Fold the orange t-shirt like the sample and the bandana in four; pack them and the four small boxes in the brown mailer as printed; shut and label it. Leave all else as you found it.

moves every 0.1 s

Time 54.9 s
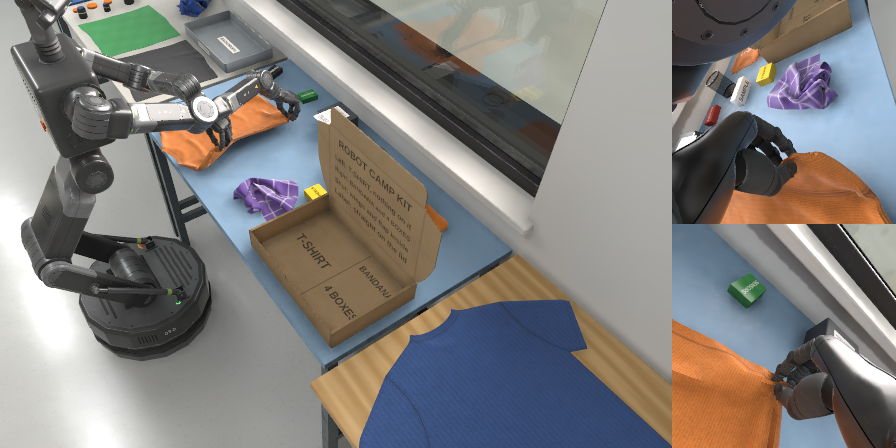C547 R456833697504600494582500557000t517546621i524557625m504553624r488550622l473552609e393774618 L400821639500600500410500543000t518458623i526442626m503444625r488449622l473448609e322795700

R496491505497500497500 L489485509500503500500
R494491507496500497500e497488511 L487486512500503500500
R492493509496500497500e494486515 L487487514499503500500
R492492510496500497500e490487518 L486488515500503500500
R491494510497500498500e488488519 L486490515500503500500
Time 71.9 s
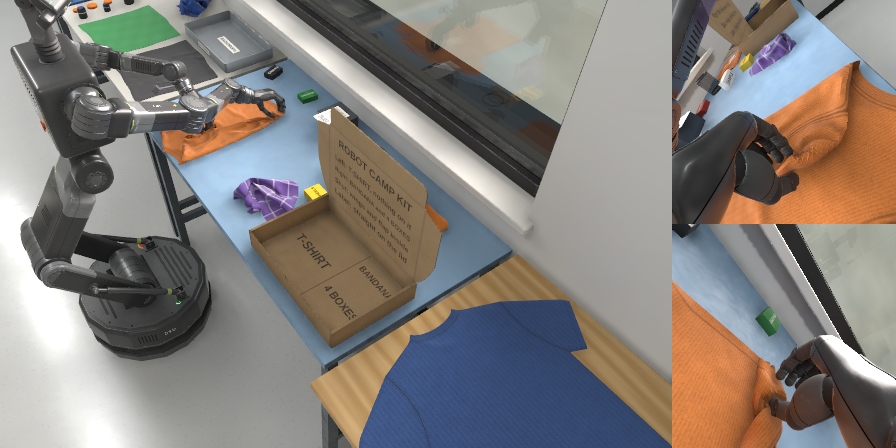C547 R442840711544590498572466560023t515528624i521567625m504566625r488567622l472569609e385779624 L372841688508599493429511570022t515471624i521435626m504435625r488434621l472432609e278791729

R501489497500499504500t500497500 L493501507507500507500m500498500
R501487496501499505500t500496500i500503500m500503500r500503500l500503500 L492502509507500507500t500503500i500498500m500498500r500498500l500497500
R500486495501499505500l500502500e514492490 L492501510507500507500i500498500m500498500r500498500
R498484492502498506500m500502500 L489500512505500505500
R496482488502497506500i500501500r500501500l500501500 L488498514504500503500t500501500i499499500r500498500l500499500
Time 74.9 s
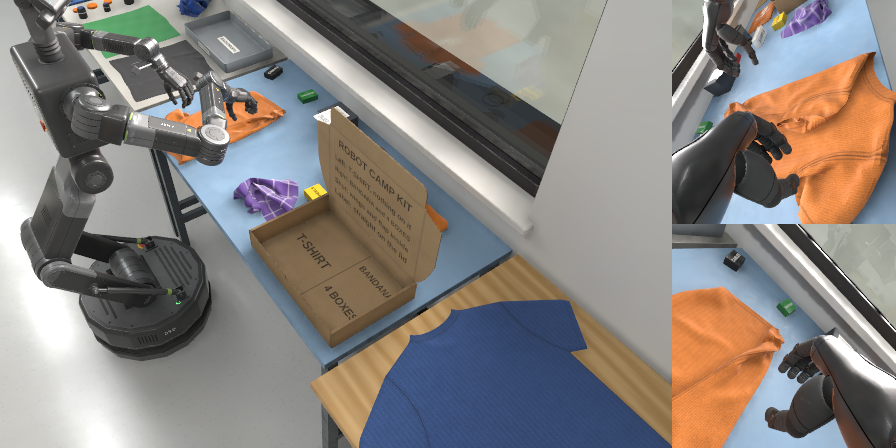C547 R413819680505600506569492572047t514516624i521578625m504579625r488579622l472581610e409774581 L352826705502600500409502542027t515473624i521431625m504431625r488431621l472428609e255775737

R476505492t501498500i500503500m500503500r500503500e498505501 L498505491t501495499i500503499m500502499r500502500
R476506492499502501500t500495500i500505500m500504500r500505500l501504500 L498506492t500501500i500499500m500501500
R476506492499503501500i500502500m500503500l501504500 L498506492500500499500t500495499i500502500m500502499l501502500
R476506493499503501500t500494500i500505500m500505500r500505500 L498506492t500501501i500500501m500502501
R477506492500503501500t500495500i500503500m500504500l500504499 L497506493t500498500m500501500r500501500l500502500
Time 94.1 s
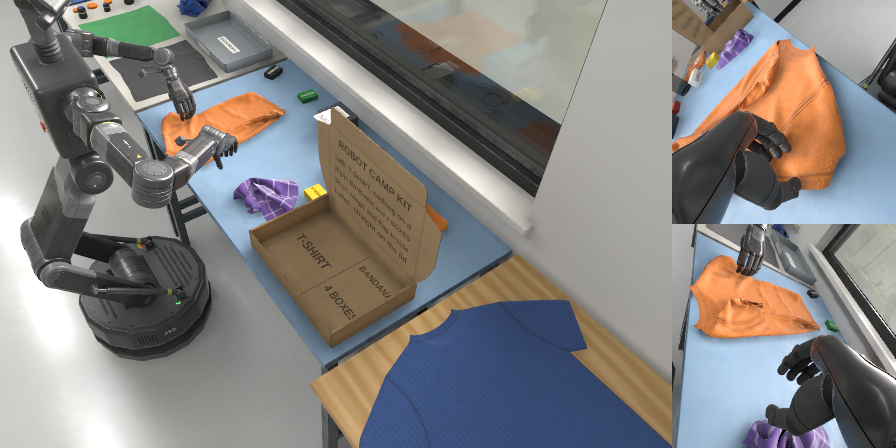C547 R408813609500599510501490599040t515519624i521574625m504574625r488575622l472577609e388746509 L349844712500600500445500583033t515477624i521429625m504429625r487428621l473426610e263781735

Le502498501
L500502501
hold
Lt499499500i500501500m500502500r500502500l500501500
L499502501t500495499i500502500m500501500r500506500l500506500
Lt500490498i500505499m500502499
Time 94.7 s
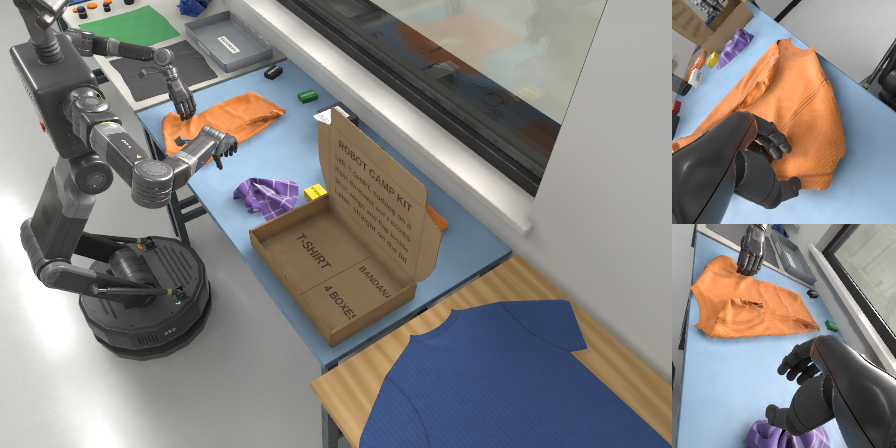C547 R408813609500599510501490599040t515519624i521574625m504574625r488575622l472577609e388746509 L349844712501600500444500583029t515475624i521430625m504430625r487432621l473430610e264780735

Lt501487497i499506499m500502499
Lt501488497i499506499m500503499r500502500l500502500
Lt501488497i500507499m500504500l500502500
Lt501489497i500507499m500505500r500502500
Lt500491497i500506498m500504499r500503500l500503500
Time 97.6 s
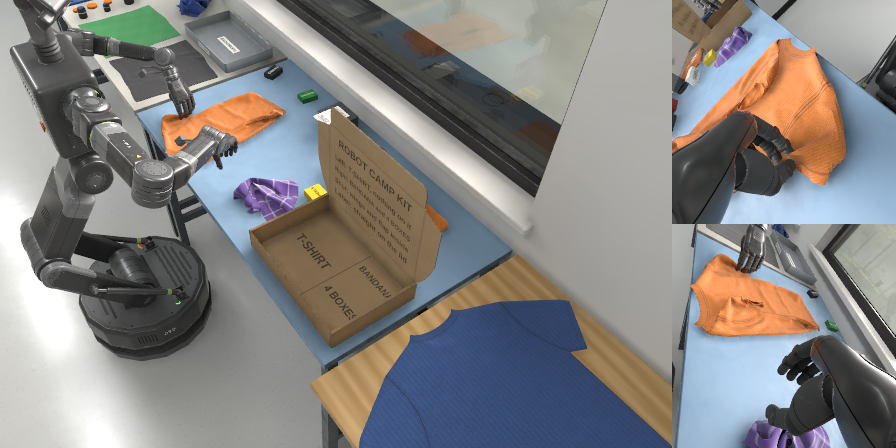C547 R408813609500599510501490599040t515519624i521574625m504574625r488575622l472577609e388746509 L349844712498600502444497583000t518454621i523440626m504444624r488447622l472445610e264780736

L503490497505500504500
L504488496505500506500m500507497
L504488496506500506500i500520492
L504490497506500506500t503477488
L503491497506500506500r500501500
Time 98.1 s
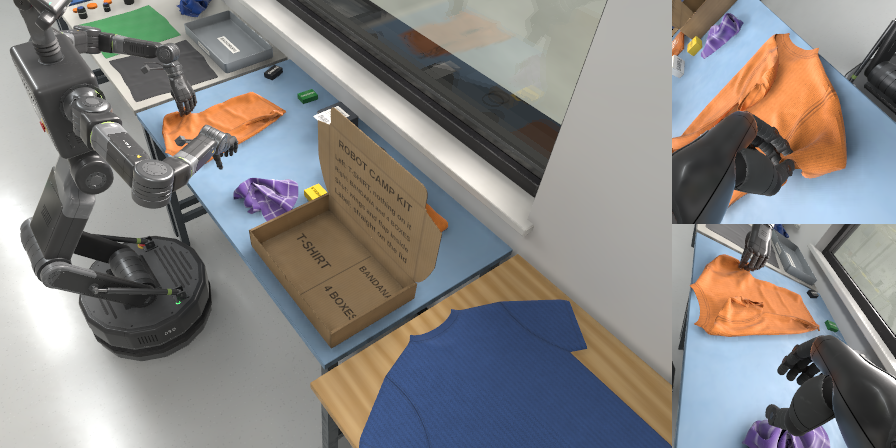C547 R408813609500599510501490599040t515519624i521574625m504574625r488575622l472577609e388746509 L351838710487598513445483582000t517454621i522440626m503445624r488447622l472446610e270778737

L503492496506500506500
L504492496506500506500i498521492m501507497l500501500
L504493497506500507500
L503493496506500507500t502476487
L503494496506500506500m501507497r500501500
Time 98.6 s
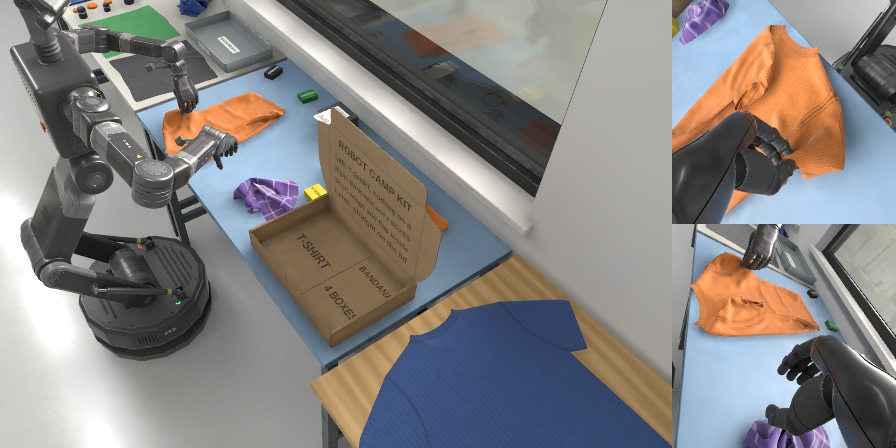C547 R408813609500599510501490599040t515519624i521574625m504574625r488575622l472577609e388746509 L353834709476594524448467579000t517454622i522440626m504445624r488448622l472446610e279777737

L503494497507500506500
L504494496507500506500i498521491
L504495496506500506500l500501500
L504495496506500506500
L504495496506500506500
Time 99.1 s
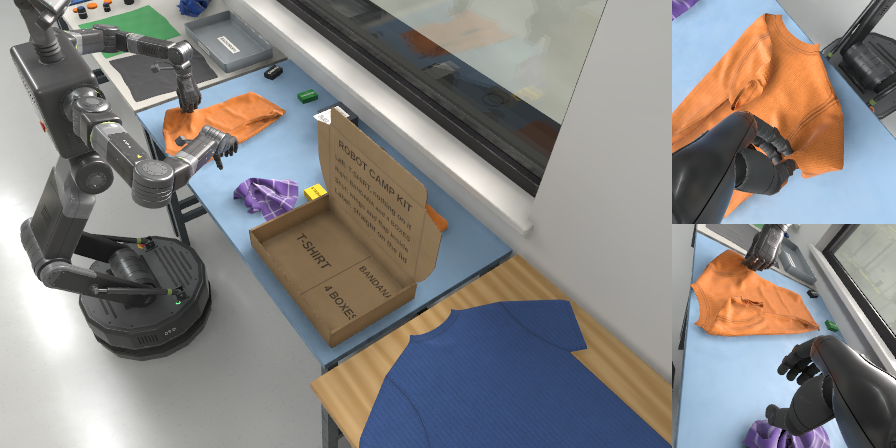C547 R408813609500599510501490599040t515519624i521574625m504574625r488575622l472577609e388746509 L355832707466587535453452574000t518455622i523441626m504446624r488449622l472447610e289776735

L504495496506500506500
L504496496506500506500
L504496495506500506500
L504496495506500506500
L505495495506500506500t501475487
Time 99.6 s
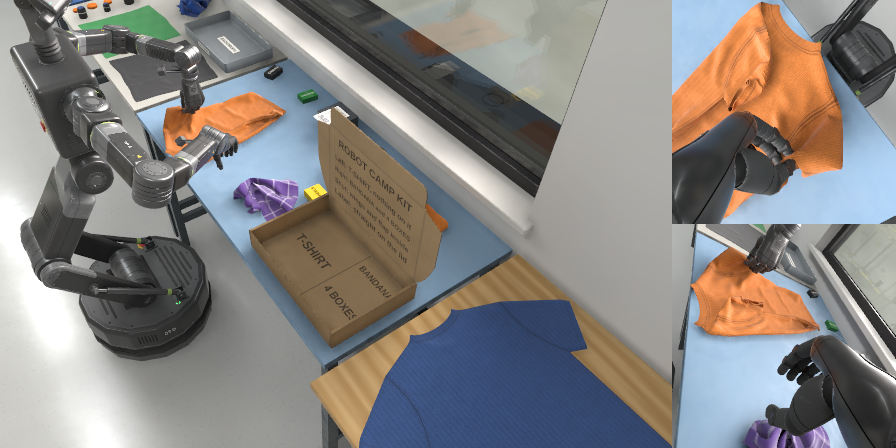C547 R408813609500599510501490599040t515519624i521574625m504574625r488575622l472577609e388746509 L357829705456578544459439568000t518455622i523441626m504446624r488449622l472447610e299775732

L506495495506500506500
L505496493506500506500
L506496493507500506500m500507496
L506496493507500506500e523492491
L506496494506501506500e522489491
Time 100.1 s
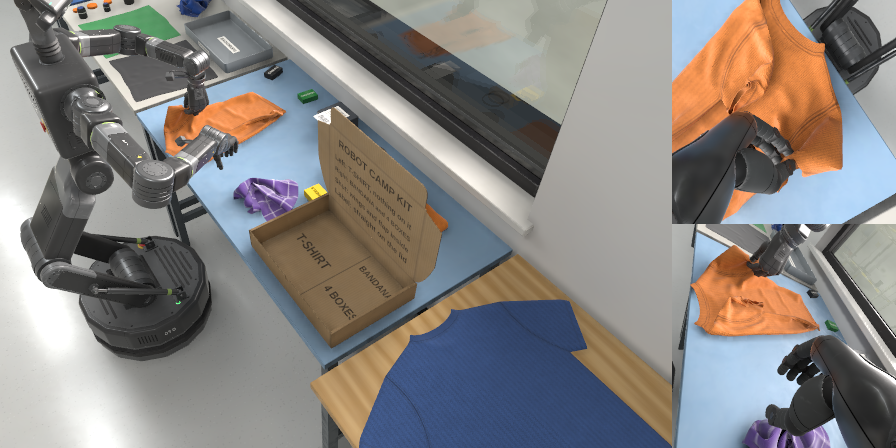C547 R408813609500599510501490599040t515519624i521574625m504574625r488575622l472577609e388746509 L360827701447567553467427560000t518454622i523441626m504446624r488449622l472447610e311773728

L506496493506500506500e522490489
L507496492506500506500i497521491m501507497e523491487
L507497492506500506500e523492486
L508497492506500506500e522492485
L508498492506500506500e522495483
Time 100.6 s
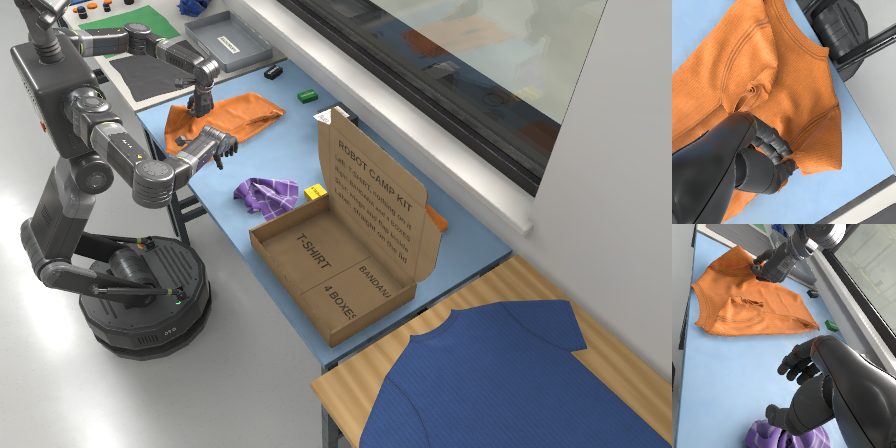C547 R408813609500599510501490599040t515519624i521574625m504574625r488575622l472577609e388746509 L364825697440554559476417551000t517455622i521441626m504446624r488449622l472447610e322768721

L509499491506500506500
L509499490506500505500t502474486
L510500489505500504500
L511502487504500504500
L513504485504501504500
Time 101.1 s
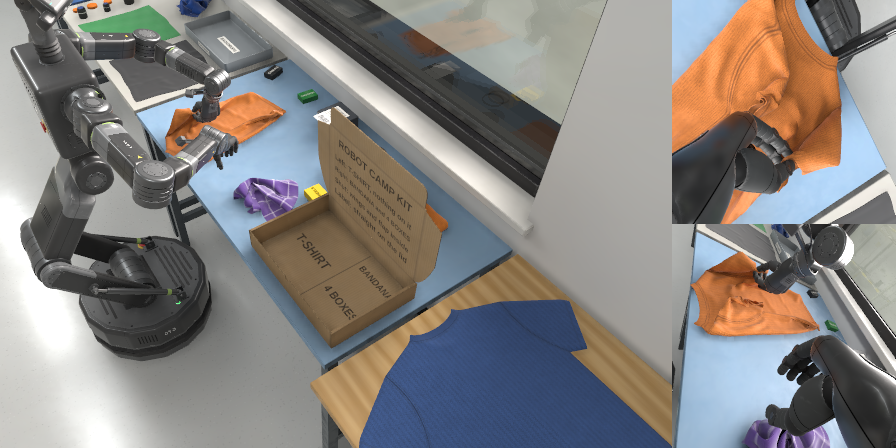C547 R408813609500599510501490599040t515519624i521574625m504574625r488575622l472577609e388746509 L370826691435542564484411543000t517454622i521440626m504446624r488449622l472447610e333768710

L515505484503501503500
L516506483503500502500
L515507484503500502500
L514508485
L512508487
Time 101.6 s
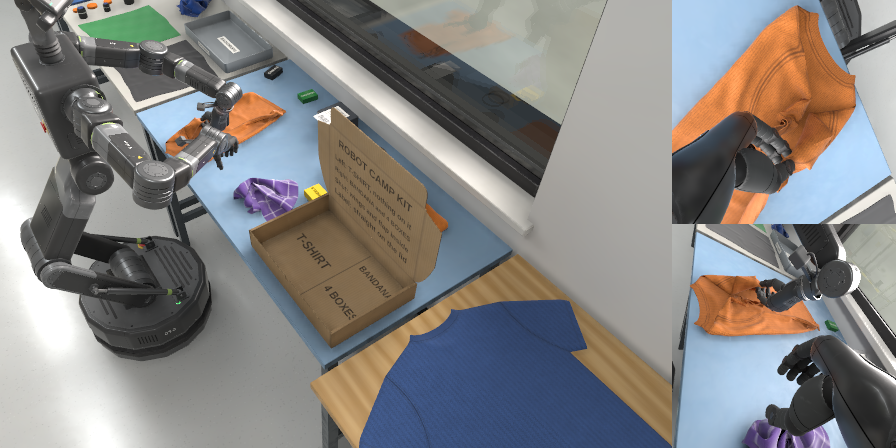C547 R408813609500599510501490599040t515519624i521574625m504574625r488575622l472577609e388746509 L379829683434536566488409539000t517454622i521440626m504446624r488449622l472447610e342770693

L511508489500500500500
L508507491
L505505494
L502503497
hold
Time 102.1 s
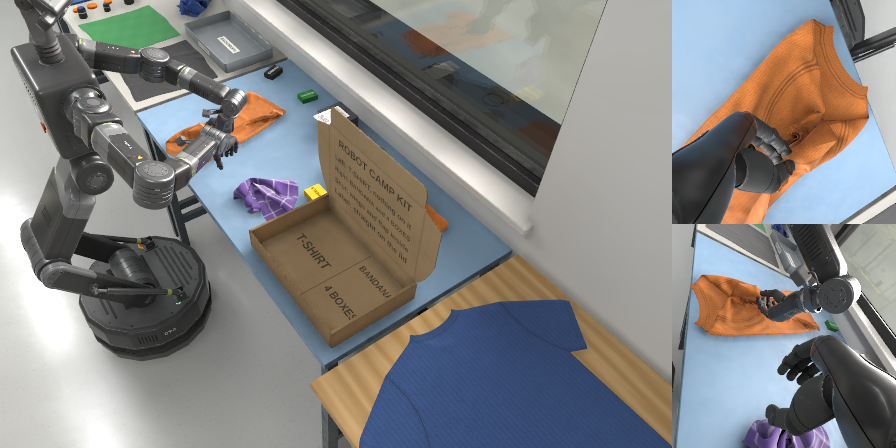C547 R408813609500599510501490599040t515519624i521574625m504574625r488575622l472577609e388746509 L383833679434536566489409539000t517454622i521440626m504446624r488449622l472447610e345771683

hold
hold
hold
hold
L498498500
hold
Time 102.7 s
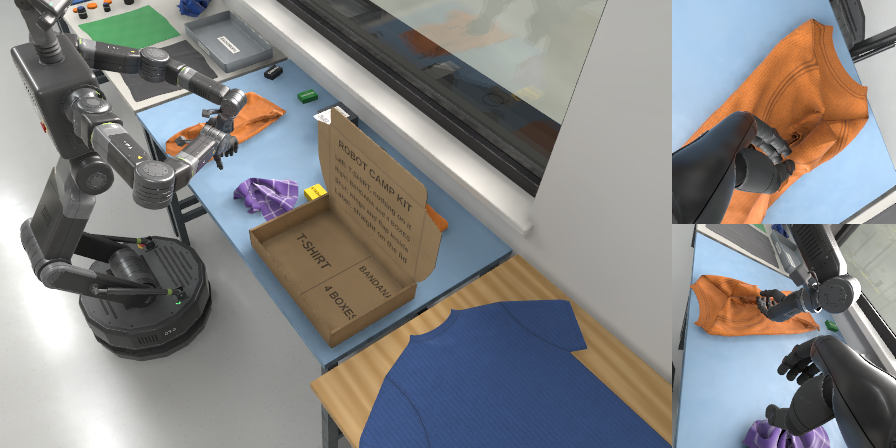C547 R408813609500599510501490599040t515519624i521574625m504574625r488575622l472577609e388746509 L382832679434536566489409539000t517454622i521440626m504446624r488449622l472447610e345771683

hold
hold
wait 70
L501500499
L504501497499500499500
L506502495498500498500
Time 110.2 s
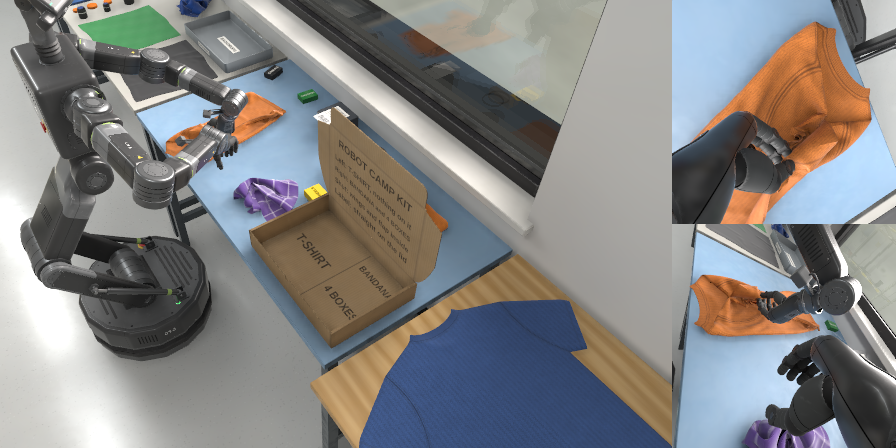C547 R408813609500599510501490599040t515519624i521574625m504574625r488575622l472577609e388746509 L384833678434537565488409540000t517454622i521440626m504446624r488449622l472447610e345771682

L508503495498500497500
L509504494498500497500
L509504494497500497500
L507503495
L504501497499501499500
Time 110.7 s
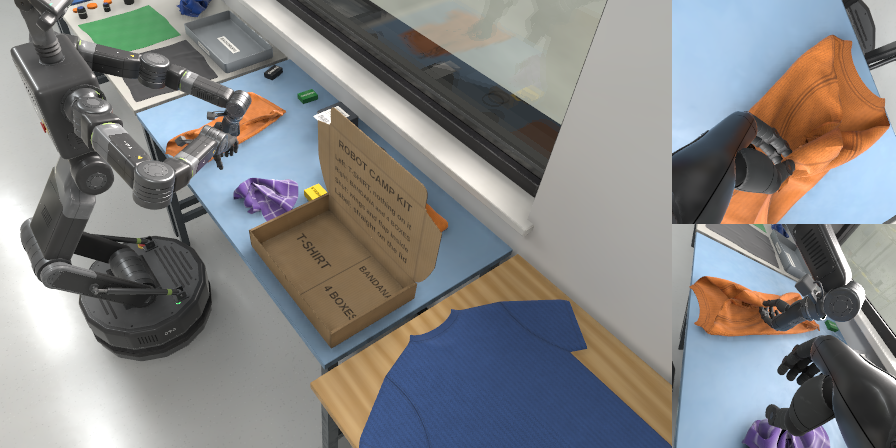C547 R408813609500599510501490599040t515519624i521574625m504574625r488575622l472577609e388746509 L389836675436542564484411543000t517454622i521440626m504446624r488449622l472447610e347770674

L501500498499501499500i499522491
hold
L499499501r500501500
hold
hold
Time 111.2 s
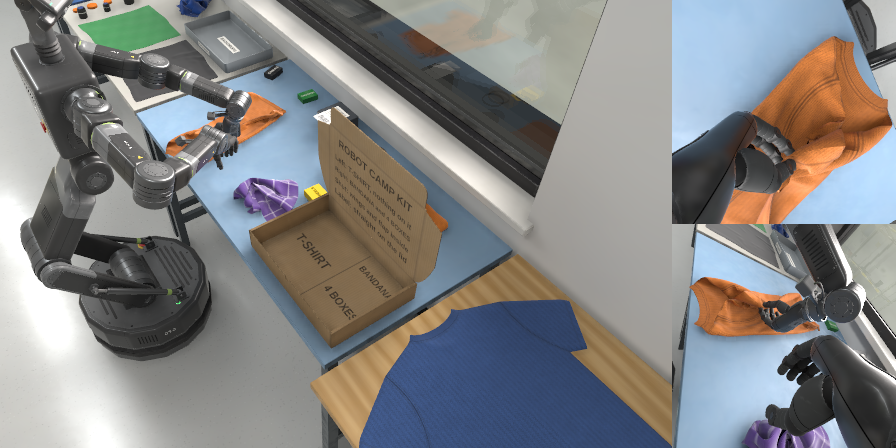C547 R408813609500599510501490599040t515519624i521574625m504574625r488575622l472577609e388746509 L389836675436543564484412544000t519454622i525441626m505446624r488450622l472447610e347770672

hold
hold
L499499500498500498500
L499499500496500495500t499482491i496517494m500504498r500498500l500499500
L499499501495500494500t497498498i497507497m500499499r500494500l500495500
L500499500494500495500t496508502i497502499m500496501r500492500l500494500
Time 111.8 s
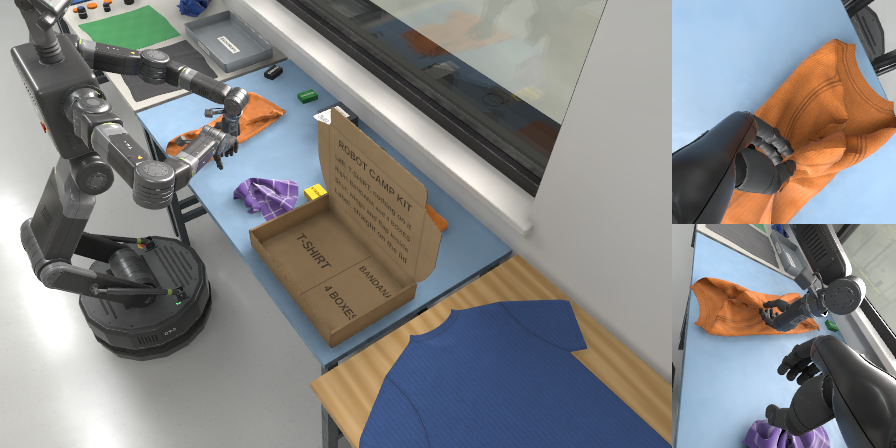C547 R408813609500599510501490599040t515519624i521574625m504574625r488575622l472577609e388746509 L390836674440551561478415549000t518456622i523441626m504445624r488446621l472445609e346771680

L500499499494499495500t496513502i498498499m500492501r500492500l500491500
L500499499494499494500i498499499m500495501l500495500e496498517
L500498500494500493500t499510501i499495500m500494500r500494500l500493500
L500496499493500493500t500503500i500498500m500498500r500497500l500497500
L499496499492500493500t501504500i500495500m500496500r500495500l501495500
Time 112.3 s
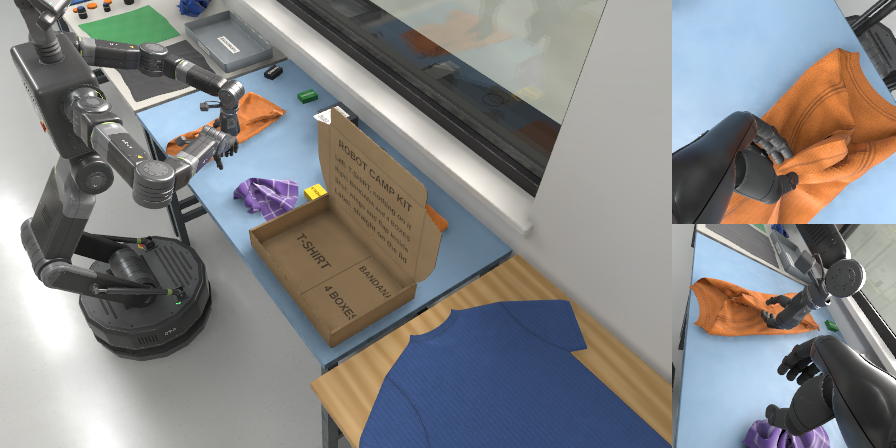C547 R408813609500599510501490599040t515519624i521574625m504574625r488575622l472577609e388746509 L391836673446565554469425558017t514470624i521438625m504437625r488437621l472435610e342770691

L500497499492500492500t501501500i500497500m500498500r500497500
L500497499492500492500t500504500i500495500m500496500r500495500l500495500
L500495500492500492500t500502500i500497500r500498500l500498500
L499489501492500493500t500504500i500496500m500496500r500497500l500497500
L498484501492500493500i500498500m500498500
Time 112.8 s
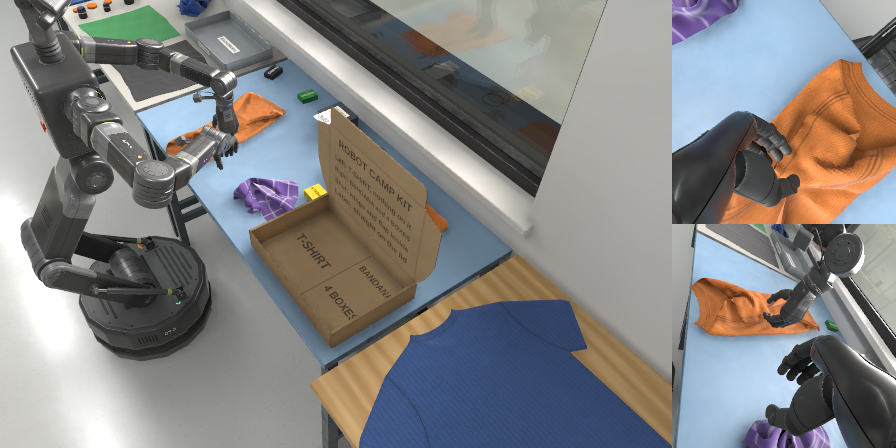C547 R408813609500599510501490599040t515519624i521574625m504574625r488575622l472577609e388746509 L391833673457579544459440569027t515474624i521432625m504432625r488432621l473430610e336772702

L498481501493500493500t500504500i500497500m500497500r500497500l500496500
L499482503494499493500r500497500
L500485507495499493500
L500488513498499493500t500502500i500498500m500498500r500498500l500498500
L502487520499499491500e487493520
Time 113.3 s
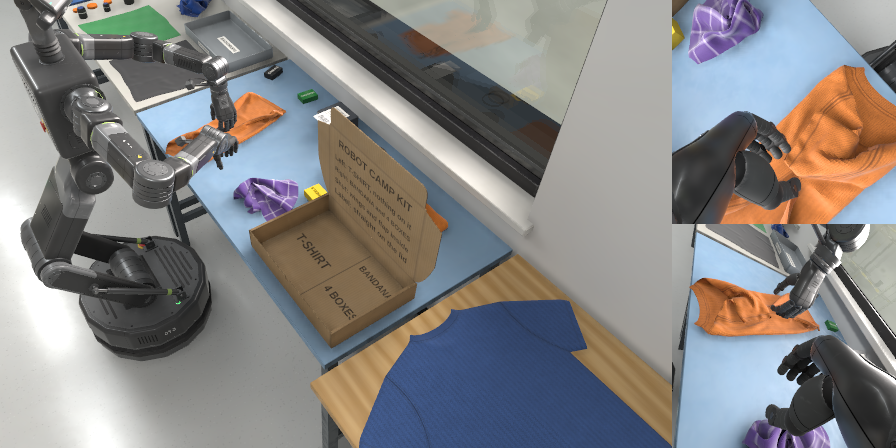C547 R408813609500599510501490599040t515519624i521574625m504574625r488575622l472577609e388746509 L392825676468587537451452572033t515477624i521429625m504429625r487428621l473426610e330771712

L503484526499499488500t500502500i500498500m500498500r500498500l500498500
R497497503 L503482532498498485500
R496496505499501500500 L504482536498498483500t500502500i500498500m500498500r500498500l500498500
R495495507498502500500 L504483538499498483500
R494493509498503500500 L505485539499498483500t500502500i500498500m500498500r500498500l500498500
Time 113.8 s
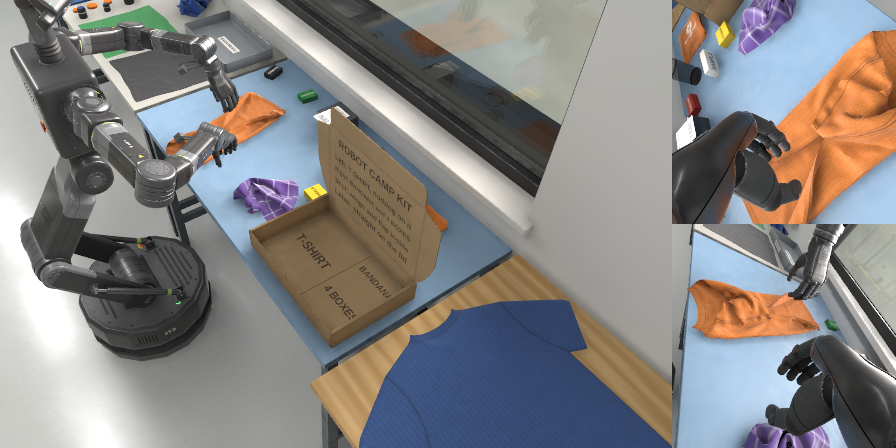C547 R407812611500600508503492600040t515519624i521574625m504574625r488575622l472577609e389746510 L396817694494594534437470571038t515480624i521426625m504426625r487426622l472424610e316768726

R494492510498504500500 L505487539499498485500
R494492511498504500500 L506489539499499487500t500502500i500499500
R493492512498504500500 L506490540500500487500i500499500m500499500r500499500
R493491512498504500500 L506490541500500488500i500499500m500499500r500499500l500499500
R492491512498504500500e510497510 L507491543500500488500
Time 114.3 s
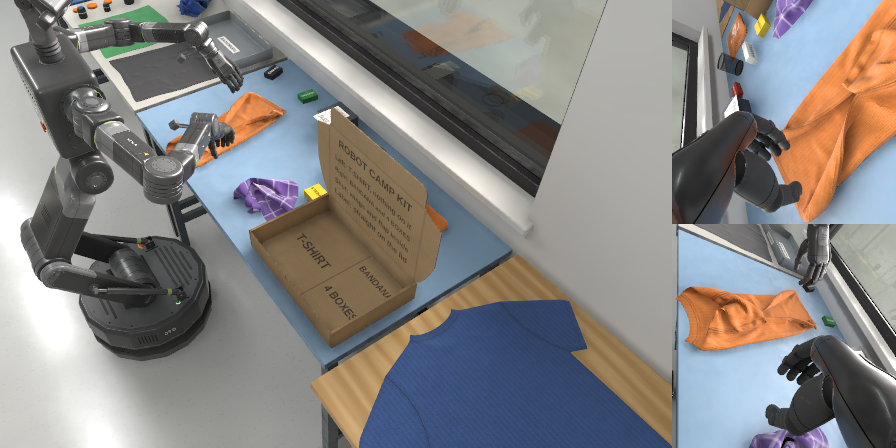C547 R404808617500600505510495599040t515519624i521574625m504574625r488575622l472577609e393747514 L401811716516593533431487571042t514482624i521425625m504425625r487424622l472422610e304769733

R492492512498504500500 L507492543500500489500t501501500i500499500m500499500r500499500l500498500
R492491512498504500500 L507493545500500488500
R493492511498504500500 L507493544500500488500t500502500i500499500m500499500r500499500
R494492511498503500500 L507495542500500489500m500499500r500499500
R494493510498503500500 L506496538501500490500t500501500
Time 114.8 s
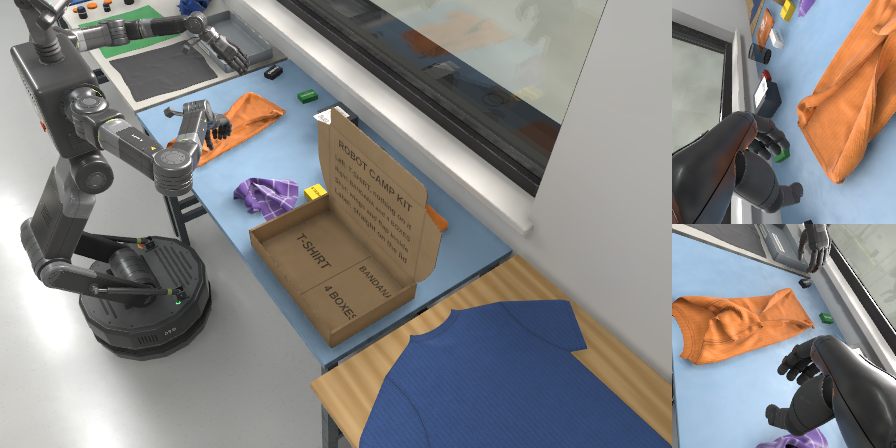C547 R400804623500600501517499598040t515519624i521574625m504574625r488575622l472577609e398746520 L406808739535588532430502571045t515483624i521424625m504423625r487423622l472421610e298770735

R495494507 L505497530501500492500
R496495505499502500500 L503498521500500495500
R497497502 L501499510500500497500
hold
hold
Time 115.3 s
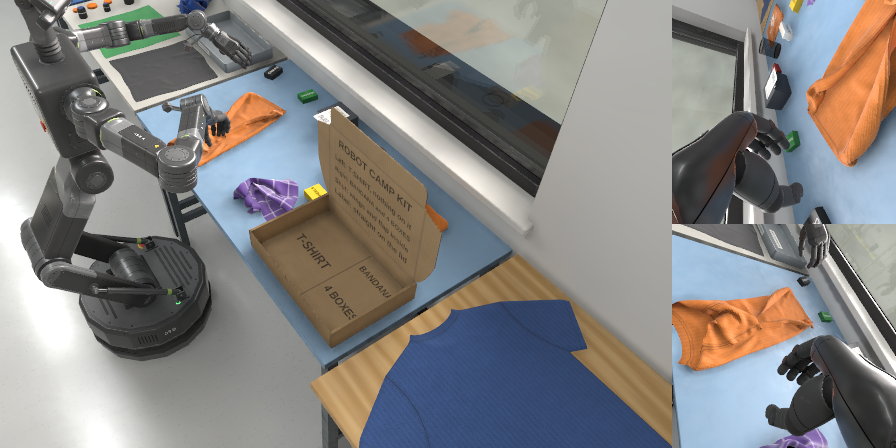C547 R399803625500600500520500598040t515519624i521574625m504574625r488575622l472577609e401746523 L407808747541585533430506571045t515483624i521423625m504423625r487423622l472421610e297771735

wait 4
R498498500
hold
hold
hold
R499501500e500505499 L499501500
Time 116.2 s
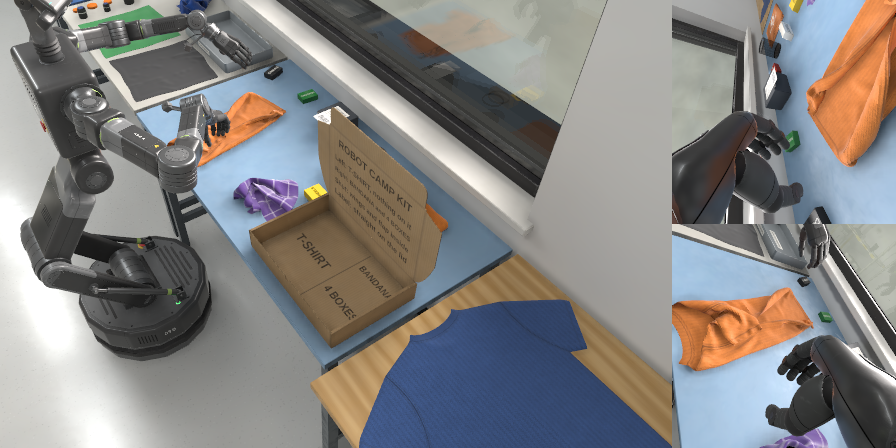C547 R399802625500600500520500598040t515519624i521574625m504574625r488575622l472577609e401746523 L407808747541585533430506571045t515483624i521423625m504423625r487423622l472421610e298771735

R499508500e499518499 L499508500e503515497
R499517499e499530499 L499517500e504529494
R499523499e499534499 L500523499e505536493
R499524500e500534500 L499525499500500501500e504536495
R499521500e500531500 L499521500e503532497
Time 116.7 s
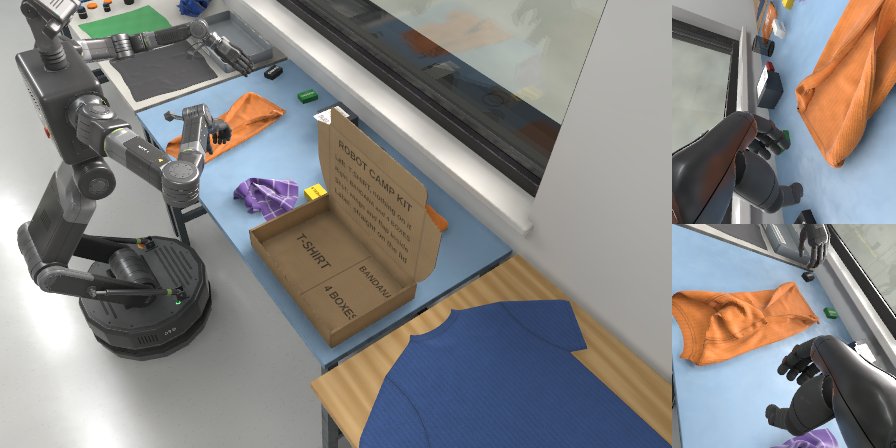C547 R399812625500600500520500598040t515519624i521574625m504574625r488575622l472577609e400761523 L408818747540585533430506571045t515483624i521423625m504423625r487423622l472421610e299785732

R499519500e500530500 L499520500e502530498
R499518500e500528500 L499518500e502529499
R499518500e501529500 L499517500e502529499
R499514500e501529500 L499513500e502528500
Re500522500 Le502520500
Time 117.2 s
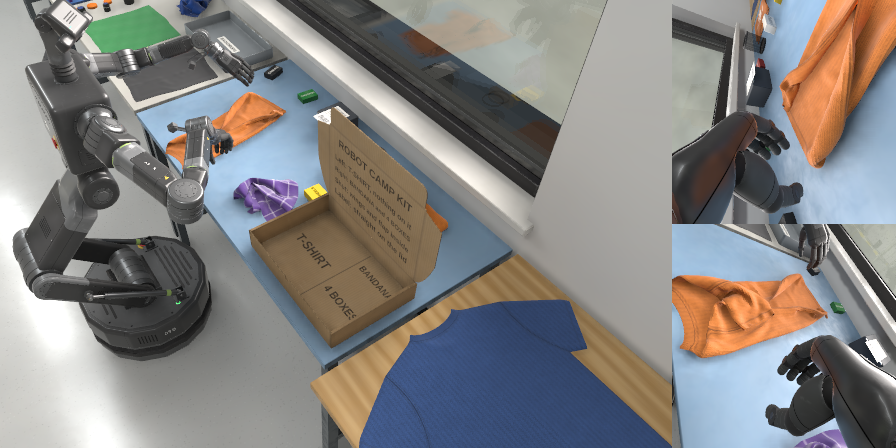C547 R399822625500600500520500598040t515519624i521574625m504574625r488575622l472577609e400777523 L407828747540586533430506571045t515483624i521423625m504423625r487423622l472421610e300801732

L499498500500500499500
hold
hold
hold
R499500500 L504510498t500501500i500499500m500499500r500499500l500499500
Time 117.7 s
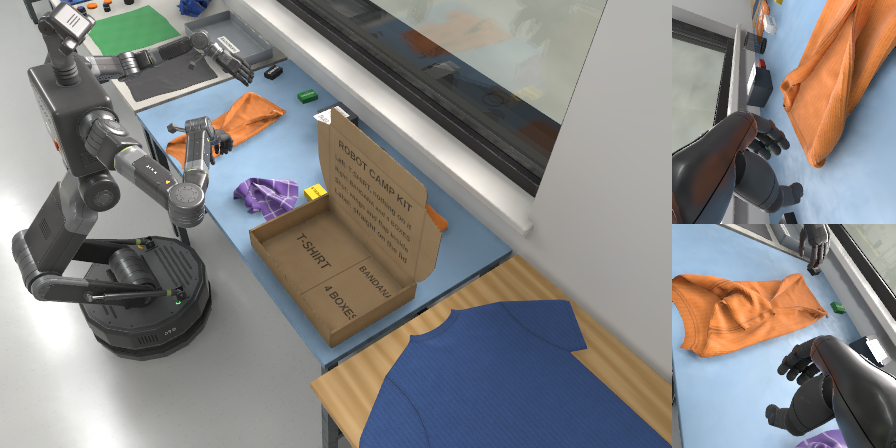C547 R399822625500600500520500598040t515519624i521574625m504574625r488575622l472577609e400779523 L407827747541585533430506571045t515483624i521423625m504423625r487423622l472421610e301803732

L508518496i500498500
L509522495501501500500m500499500r500499500
L509520496t500501500
L506516497
L502511499
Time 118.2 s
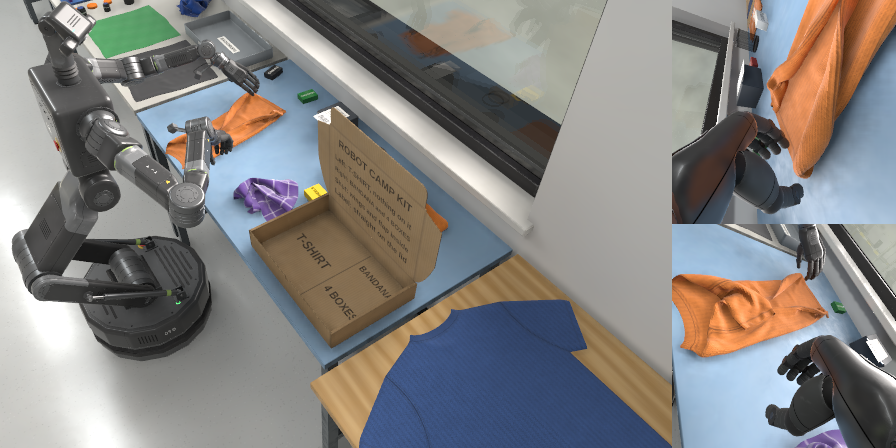C547 R399823625500600500520500598040t515519624i521574625m504574625r488575622l472577609e400779523 L412838745541585533431506572048t515484624i521422625m504422625r487422621l472420610e304807728

L500509500
L499509500
L500509500
L500508500
L500504499
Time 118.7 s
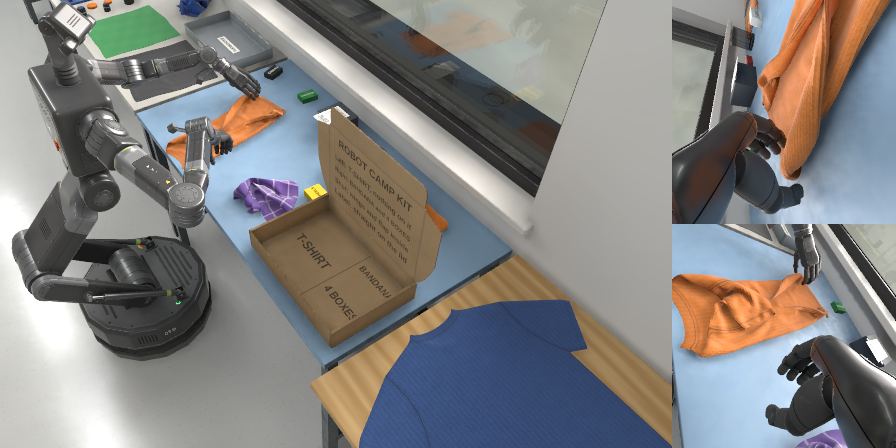C547 R399823625500600500520500598040t515519624i521574625m504574625r488575622l472577609e400779523 L413843745541585533431506572048t515485624i521422625m504422625r487422621l472420610e305808726

hold
L499499500
Lt500497500i500503500m500502500r500502500l500501500
Lt500495500i500502500r500506500l500505500
Lt500498500m500502500r500502500l500500499
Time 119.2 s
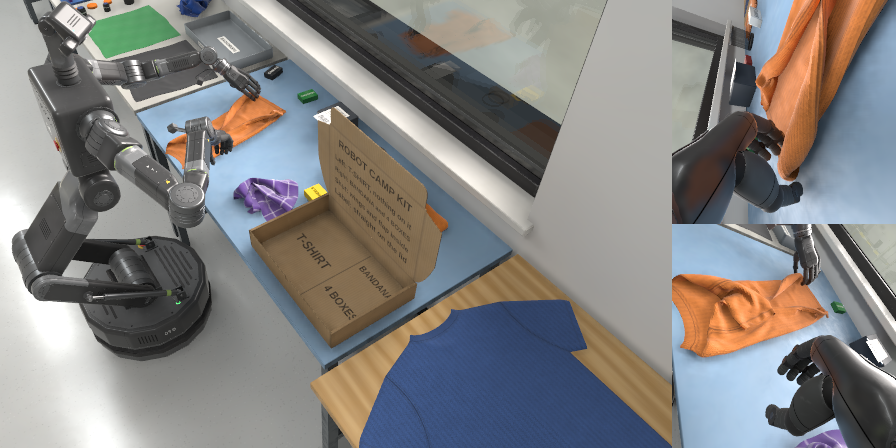C547 R399823625500600500520500598040t515519624i521574625m504574625r488575622l472577609e400779523 L413844745541585533431506572043t515482624i521424625m504424625r487425622l472423610e305808726

Lt500495500i500502500m500502500r500504500l500504500
Lt500498500m500503500r500501500l500501500
Lt500497500m500501500r500504500l500505500
Lt501491498i500505499m500503499r500504500l500505500
Lt500498500i500504500m500504500r500502500l500502500
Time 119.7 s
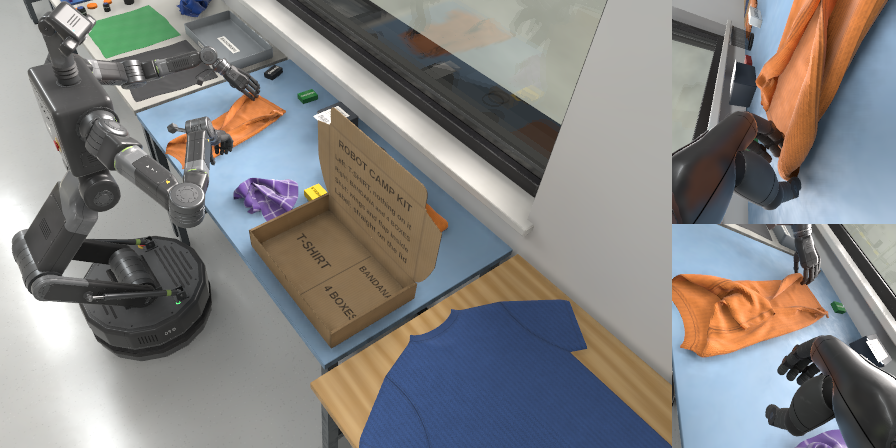C547 R399823625500600500520500598040t515519624i521574625m504574625r488575622l472577609e400779523 L413844745541585533431506572032t516475624i521428625m504427625r487430622l472428609e305808726

Lt500494499i500503500m500503500r500502500l500502500
Lt501486497i500507499m500504499r500503500l500502500
Lt500499500i500503500m500503500r500502500
Lt500499500i500502500m500502500r500504500l500504500
Lt500493498i500505499m500504499r500504500l500504500
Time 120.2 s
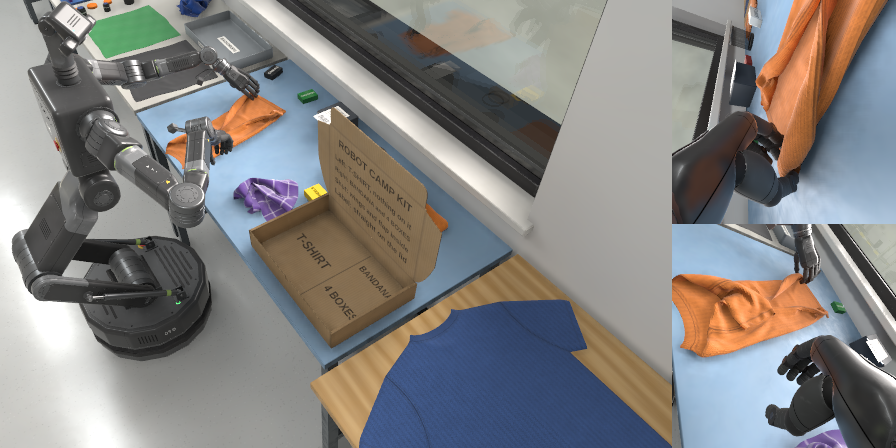C547 R399823625500600500520500598040t515519624i521574625m504574625r488575622l472577609e400779523 L413844745541585533431506572022t516469623i521433625m504432625r487434622l472431609e305808726

Lt501485495i500508498m500505498l500504500
Lt501485495i500509498m500505499r500502500
Lt501488496i500508498m500505499r500502500l501503500
Lt501489496i500508498m500505499r500502500
Lt502487495i499509497m500506499r500503500l500503500
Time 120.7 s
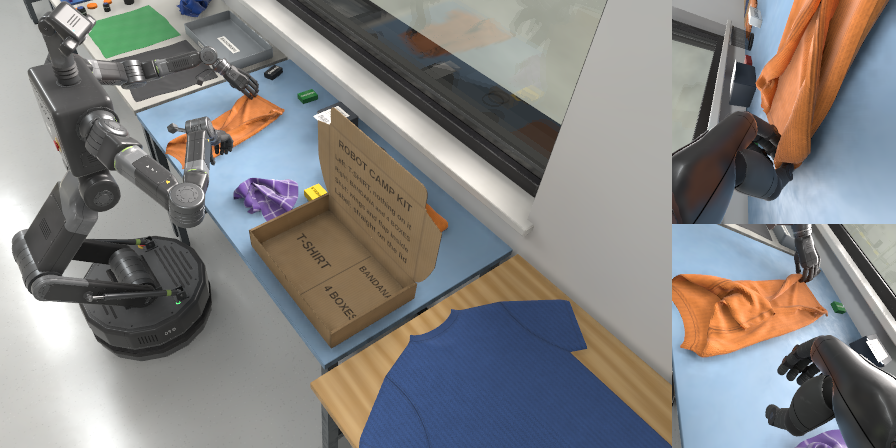C547 R399823625500600500520500598040t515519624i521574625m504574625r488575622l472577609e400779523 L413844745541585533431506572001t517455619i521440623m504439623r487438621l473436609e305808726

Lt502485494i499511497m500506499r500503500l500503500
Lt502484492i499513496m500506498r500503500l500503500
Lt502483491i500514495m500507498r500503500l500503500
Lt502482491i500515495r500503500l500503500
hold
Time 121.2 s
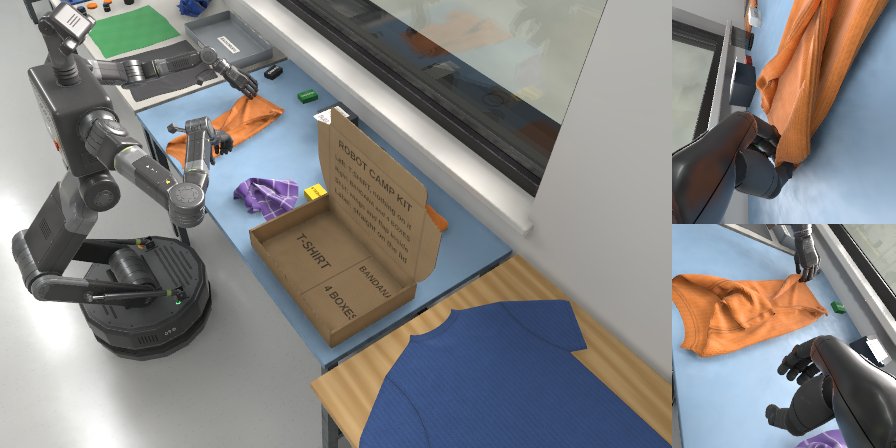C547 R399823625500600500520500598040t515519624i521574625m504574625r488575622l472577609e400779523 L413844745541585533431506572000t517455620i521440625m504441624r487443622l472441609e305808726

Lt502481491i499516495m501507498r500502500
Lt502480490i499516494m501508497r500502500l500502500
Li499517494r500502500
Lt502479489m500508497r500502500l500502500
hold
Lt502478489i499518493m500508497
Lm500508497r500501500l500501500
hold
Lt502477488m501509496r500501500l500501500
L499497499501500502500i499519493r500501500
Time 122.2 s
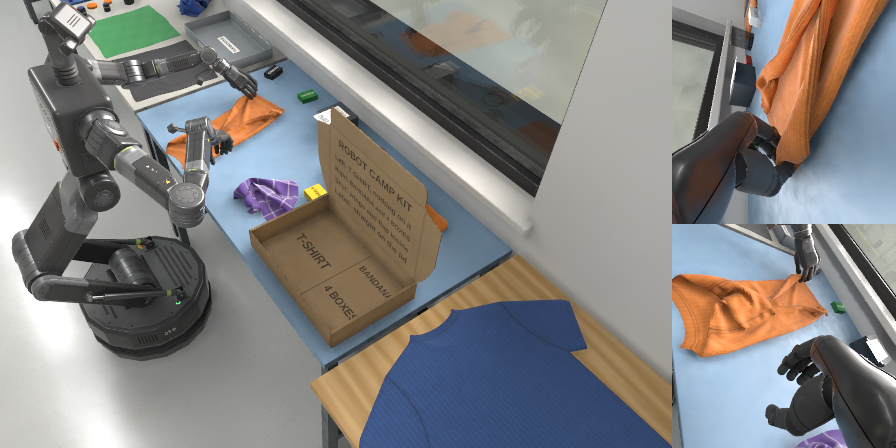C547 R399823625500600500520500598040t515519624i521574625m504574625r488575622l472577609e400779523 L413844745541585533430505572000t517455621i521440625m504442625r487446622l472445609e305808726

L500494499503500504500
L502491498506500506500l500501500
L502489496508500507500m500509496r500501500
L503488494510500509500
L503489494511500510500
